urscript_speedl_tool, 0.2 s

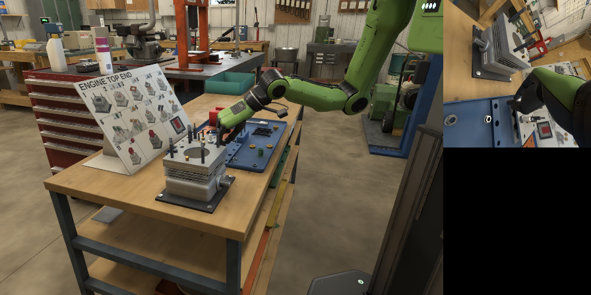R 9 337 787, -24 90 37, -89 -6 -45, 0, tips 15 38 124, 16 59 125, 7 45 64, -10 42 58. Base. Camera 1240, 0 42 91, 100 1 0

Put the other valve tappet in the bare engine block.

speedl(in_tool([-0.084, 0.076, -0.187, 0.03, 0.00, 0.08]), a=5)
rq_move(254)
set_thumb([0.000, 0.000, 0.000])
set_index([0.000, 0.000, 0.000])
set_middle([0.000, 0.000, 0.000])
set_ring([0.000, 0.000, 0.000])
set_base([0.000, 0.000, 0.00])
